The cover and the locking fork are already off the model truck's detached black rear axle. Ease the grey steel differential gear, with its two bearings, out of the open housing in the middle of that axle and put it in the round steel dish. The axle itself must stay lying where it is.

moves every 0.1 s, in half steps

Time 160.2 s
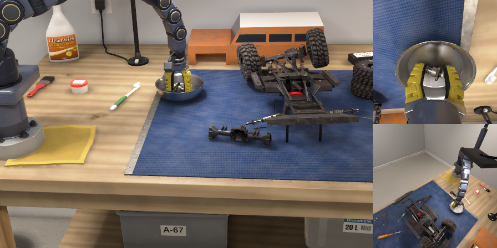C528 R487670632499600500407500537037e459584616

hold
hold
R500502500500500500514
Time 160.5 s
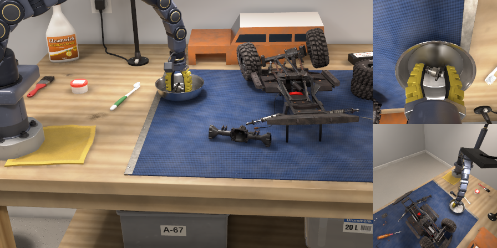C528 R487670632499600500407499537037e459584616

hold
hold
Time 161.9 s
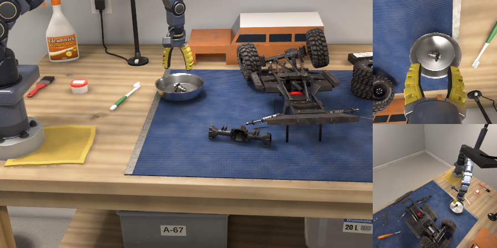C528 R487652632500600500407499537051e455569615

hold
hold
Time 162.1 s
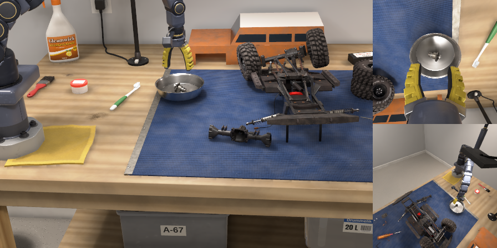C528 R487652632499600500407499537051e455569615

hold
hold
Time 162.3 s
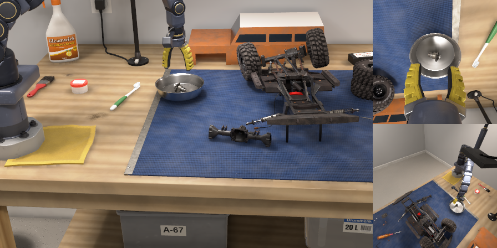C528 R487652632499600500407499537051e455569615

hold
hold
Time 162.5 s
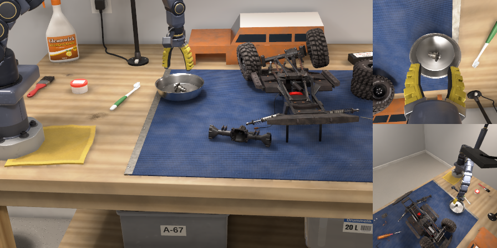C528 R487652632499600500407499537051e455569615

done
